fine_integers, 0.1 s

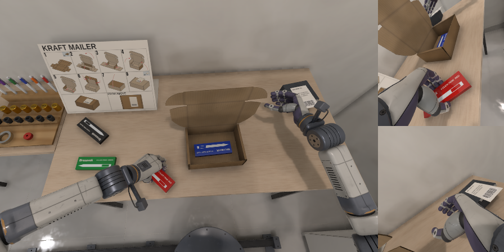R 652 -239 151, 54 73 -41, 79 -61 -6, 46, tips 15 16 125, 21 77 126, 4 77 125, -12 78 122, -28 80 110. L 426 214 19, 1 -1 -100, -68 74 -2, 47, tips 16 -16 125, 21 -78 126, 4 -78 126, -13 -76 122, -27 -75 109. Base. Camera 253 86 728, 47 -1 -88, -5 -100 -2
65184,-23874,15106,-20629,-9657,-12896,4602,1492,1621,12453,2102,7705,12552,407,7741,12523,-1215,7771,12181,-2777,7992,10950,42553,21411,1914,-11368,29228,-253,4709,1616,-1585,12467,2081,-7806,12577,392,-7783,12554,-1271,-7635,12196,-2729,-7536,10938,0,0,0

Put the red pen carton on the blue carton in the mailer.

65181,-23878,15112,-20628,-9656,-12897,4619,1490,1641,12454,2100,7672,12549,404,7733,12525,-1217,7754,12179,-2770,7978,10951,42554,21411,3864,-11367,29226,-257,3209,1615,-3352,12071,2080,-6600,12377,394,-6980,12354,-1278,-7352,12146,-2737,-7237,10941,0,-18,2
